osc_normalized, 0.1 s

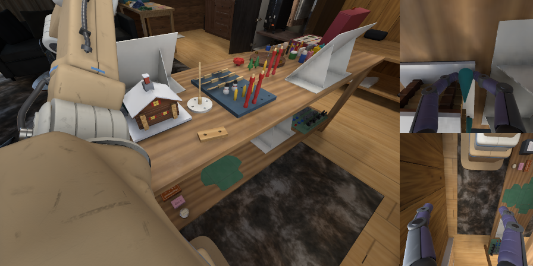R 366 -177 211, 0 0 -100, 0 100 0, 126, tips 0 -74 146, 0 74 147. L 129 694 37, 17 -5 -98, 4 100 -5, 24, tips 0 20 146, 0 -21 146. Base. Head 55 45. Camera 85 69 444, 40 58 -71, 82 -57 0

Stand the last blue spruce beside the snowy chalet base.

[0.000, 0.000, 0.000, 0.000, 0.000, 0.000, -1.00, 0.000, 0.000, 0.000, 0.000, 0.000, 0.000, -0.003, -0.005, -0.002, 0.000, 0.000, 0.000, 0.85, 0.000, 0.000, 0.000, 0.000, 0.000, 0.000, 0.000, 0.000, 0.000, 0.000, 0.000]
